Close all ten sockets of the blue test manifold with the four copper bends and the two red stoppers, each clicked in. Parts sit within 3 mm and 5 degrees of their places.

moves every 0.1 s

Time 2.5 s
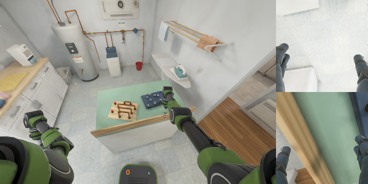C547 R567709379500600500503500600126t500425646i512574647m488574647e562622315 L325699307500600500496500400126t500575645i512426647m488426647e397639276

R501497496 L501498496
R503497497500498499500 L506503499501501501500
R507496499500494498500 L514510504502504503500
R513494501500489496500 L527517509503506506500
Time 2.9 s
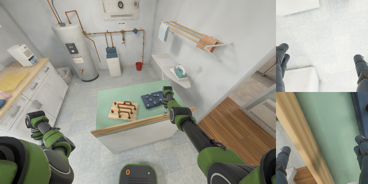C547 R569708380502600500500500600126t500425646i512574647m488574647e562622316 L327701309499600501494501400126t500575645i512426647m488426647e399641277

R520491503499485493500 L539520514503508509500
R525487505498481491500 L548518517504509512500
R528484507498479489500 L554514520504509514500
R529482509499478489500 L557508521504508515500
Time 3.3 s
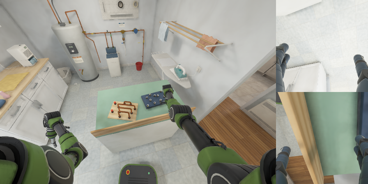C547 R575705381510600500482502598126t500425646i512574647m488574647e562619317 L340706314487599505485503401126t500575645i512426647m488426647e415650271

R530481511501478488500 L558503521504508515500
R530481512505479489500 L559498520505507515500
R529482511509481489500 L559495518506506514500
R525485502513484491500 L558492514507505513500
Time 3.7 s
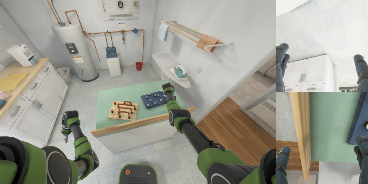C547 R586698387522597510457501590126t500425646i512574647m488574647e561625313 L361706322469594513476505403126t500575645i512426647m488426647e431657263

R520488489516488494500 L555490510507504512500
R514492473518491497500 L553489507507503511500
R506498454519496500500 L555488503508503510500
R499504439518500502500 L557488499510503509500
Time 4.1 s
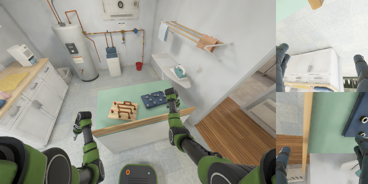C547 R590696378523592531448485584126t500425646i512574647m488574647e561643293 L378702325458588522471509405126t500575645i512426647m488426647e442659253

R493509431516503505500 L559487494511503508500
R489511429514505507500 L558488488512503507500
R485513429511507508500 L557489482512502504500
R482513430509508509500 L555492475512502502500
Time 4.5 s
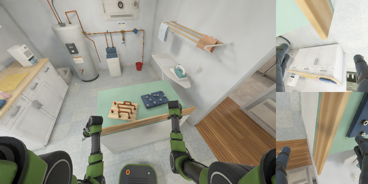C547 R586700356519588544455468583126t500425646i512574647m488574647e559657265 L397698322452581534467520407126t500575645i512426647m488426647e447660237

R481511431507509509500 L552494469511501498500
R480509431506509509500 L548497464510501495500
R480507431505509508500 L544500459509501492500
R480505431504508508500 L540503455507500489500
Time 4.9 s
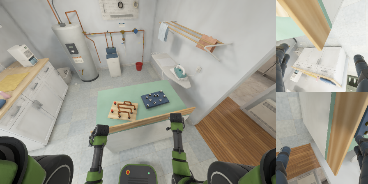C547 R580703334515586548467458585126t500425646i512574647m488574647e556660240 L414697311456578544468532411126t500575645i512426647m488426647e447656218

R479503431503508508500 L537505451505500487500
R479501431502509509500 L535506450503499484500
R478500431501509509500 L534506449502498482500
R479499432500509509500 L534506450501497481500
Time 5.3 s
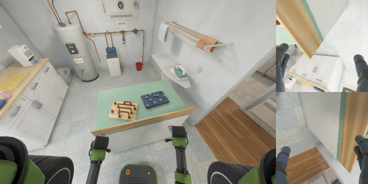C547 R573703312512586549480454586126t500425646i512574647m488574647e553657217 L426699295469583546475540412126t500575645i512426647m488426647e444649201

R478498432499509509500 L534505451500497480500
R478497433499509509500 L534504453499496479500
R478496433498509509500 L533501456499495479500
R479495434498509509500 L532499461499495480500
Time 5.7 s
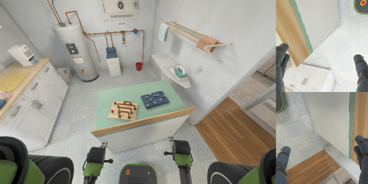C547 R565702289508588547494453588126t500425646i512574647m488574647e551648196 L437700280486588545490544411126t500575645i512426647m488426647e443639186

R479495436498509509500 L527498469499495483500
R481495442498508508500 L522498476499496487500
R484495454498506507500 L516498484500497490500
R489496468498505505500 L511498490
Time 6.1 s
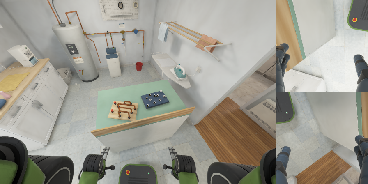C547 R559701271505589545506455589126t500425646i512574647m488574647e550635178 L444700272497590544500544410126t500575645i512426647m488426647e444631179

R493498482 L506499496500499496500
hold
hold
hold
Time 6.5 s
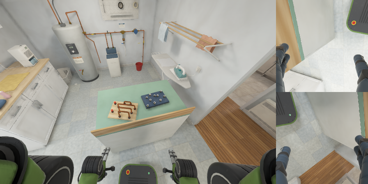C547 R558701268504590544508456589126t500425646i512574647m488574647e551631174 L446700271499590544502544410126t500575645i512426647m488426647e445630177

hold
hold
B499501499
B498505497
B497510495
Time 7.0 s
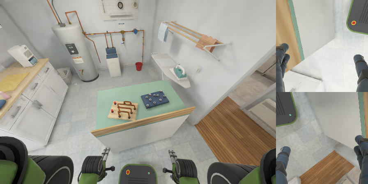C547 R558701267504590544508456589126t500425646i512574647m488574647e550631174 L445700271499590544502544410126t500575645i512426647m488426647e444630177

B495514493
B493519490
B491524487
B490528485
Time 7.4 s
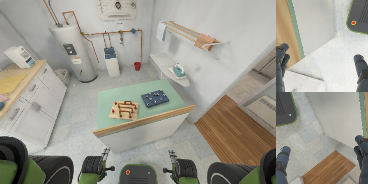C547 R558701267504590544508456589126t500425646i512574647m488574647e548631173 L445700271499590544502544410126t500575645i512426647m488426647e443630176

B488531483
L499500500 B487536481
B485540479
B484544477
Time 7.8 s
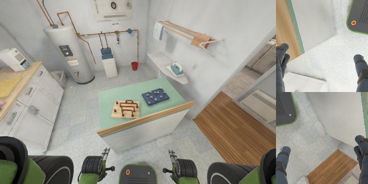C547 R558701267504590544508456589126t500425646i512574647m488574647e550631174 L445699271499590544502544410126t500575645i512426647m488426647e444630177

B483547475
B482550473
B481554471
B480557469
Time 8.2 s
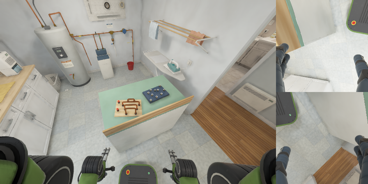C547 R558701268504590544508456589126t500425646i512574647m488574647e547631172 L445700271499590544502544410126t500575645i512426647m488426647e441630177

B479560468
B478562467
B478564466
B477566465
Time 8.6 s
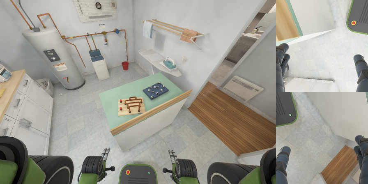C547 R558701268504590544508456589126t500425646i512574647m488574647e550631174 L445700271499590544502544410126t500575645i512426647m488426647e445630177

B476568464
B476569463
B476570462
B475571462
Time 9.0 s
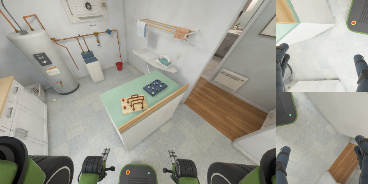C547 R558701268504590544508456589126t500425646i512574647m488574647e546631172 L445700271499590544502544410126t500575645i512426647m488426647e440630177

B475571462
B475571462
B476571462
B476571462
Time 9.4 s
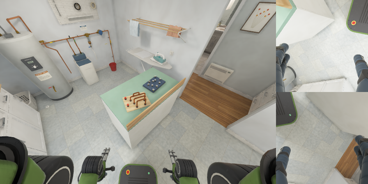C547 R558701268504590544508456589126t500425646i512574647m488574647e546631173 L446700271499590544502544410126t500575645i512426647m488426647e440630177

B476570463
B476569463
B476568464
B477566465
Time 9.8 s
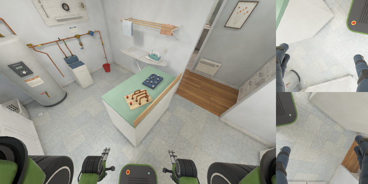C547 R558701268504590544508456589126t500425646i512574647m488574647e546631172 L446700271499590544502544410126t500575645i512426647m488426647e441630177

B478564466
B478561467
B479559468
B480556470
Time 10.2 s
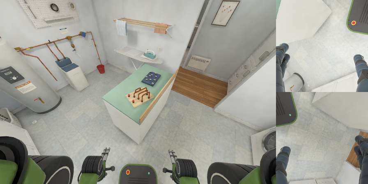C547 R558700268504590544508456589126t500425646i512574647m488574647e551631174 L446700271499590544502544410126t500575645i512426647m488426647e446630177

B481553472
B482550473
B483547475
B485543477
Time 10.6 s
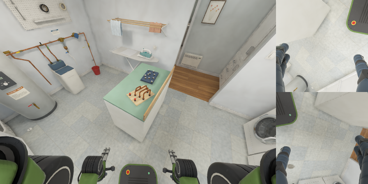C547 R558700268504590544508456589126t500425646i512574647m488574647e551631174 L446700271499590544502544410126t500575645i512426647m488426647e446630177

B486539479
B487535481
B488531483
B490527486
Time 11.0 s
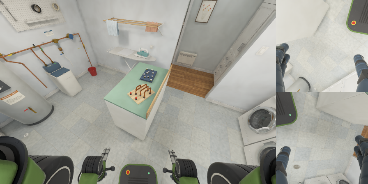C547 R558700268504590544508456589126t500425646i512574647m488574647e552631174 L446700271499590544502544410126t500575645i512426647m488426647e446630177

B492522488
B493518490
B495514493
B497509496
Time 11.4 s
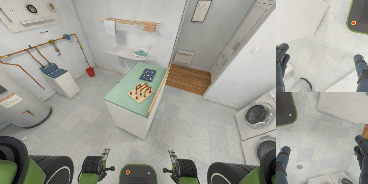C547 R558700268504590544508456589126t500425646i512574647m488574647e551631174 L446700271499590544502544410126t500575645i512426647m488426647e445630177

hold
B500502499
B501504498
B502507497
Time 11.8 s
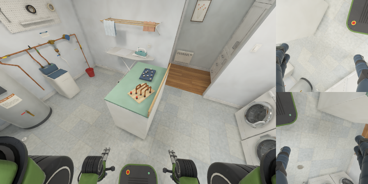C547 R558701268504590544508456589126t500425646i512574647m488574647e550631174 L446700271499590544502544410126t500575645i512426647m488426647e445630177

B503511496
B504515495
B505519493
B507523492
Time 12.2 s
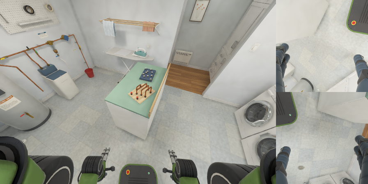C547 R558701268504590544508456589126t500425646i512574647m488574647e550631174 L445700271499590544502544410126t500575645i512426647m488426647e445630177

B508526491
B509529489
B509532488
B510535487
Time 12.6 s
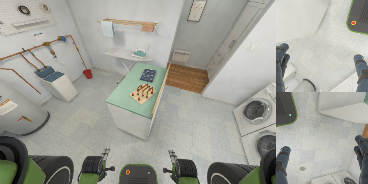C547 R558701268504590544508456589126t500425646i512574647m488574647e550631174 L445700271499590544502544410126t500575645i512426647m488426647e444630177

B512538486
B513542485
B513545484
B514547482
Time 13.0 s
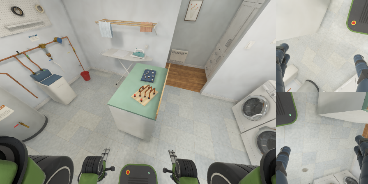C547 R558701268504590544508456589126t500425646i512574647m488574647e550631174 L445700271499590544502544410126t500575645i512426647m488426647e444630177

B515550481
B516553481
B517555480
B518557479
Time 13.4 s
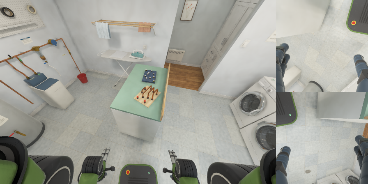C547 R558701268504590544508456589126t500425646i512574647m488574647e550631174 L445700271499590544502544410126t500575645i512426647m488426647e445630177

B518560478
B519562477
B520563477
B520565476
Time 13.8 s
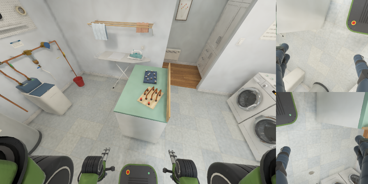C547 R558701268504590544508456589126t500425646i512574647m488574647e551631174 L445700271499590544502544410126t500575645i512426647m488426647e445630177

B520567475
B521568475
B522569475
B522570474
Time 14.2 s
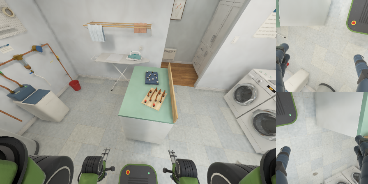C547 R558701268504590544508456589126t500425646i512574647m488574647e551631174 L445700271499590544502544410126t500575645i512426647m488426647e445630177

B522571474
B522571474
B522572474
B522572473
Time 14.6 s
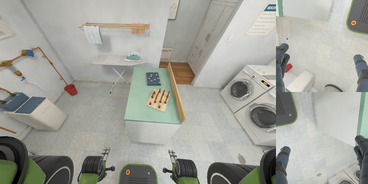C547 R558701268504590544508456589126t500425646i512574647m488574647e551631174 L446700271499590544502544410126t500575645i512426647m488426647e445630177

B523572473
B523572473
B522572474
B522571474
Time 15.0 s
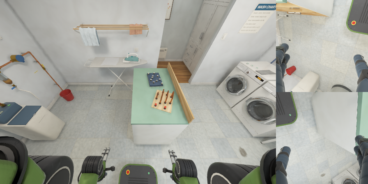C547 R558701268504590544508456589126t500425646i512574647m488574647e551631174 L446700271499590544502544410126t500575645i512426647m488426647e445630177

B522571474
R501500501 B522570474
B521569475
B521568475
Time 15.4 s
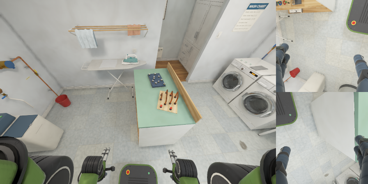C547 R558700268504590544508456589126t500425646i512574647m488574647e551631174 L446700271499590544502544410126t500575645i512426647m488426647e445630177

B521567475
B520565476
B519563477
B519561478
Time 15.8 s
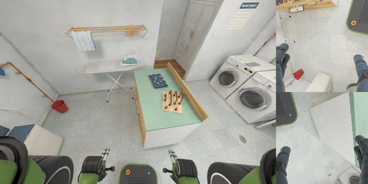C547 R558700268504590544508456589126t500425646i512574647m488574647e551631174 L446700271499590544502544410126t500575645i512426647m488426647e446630177

B519559478
B518557479
B517555480
B516552481
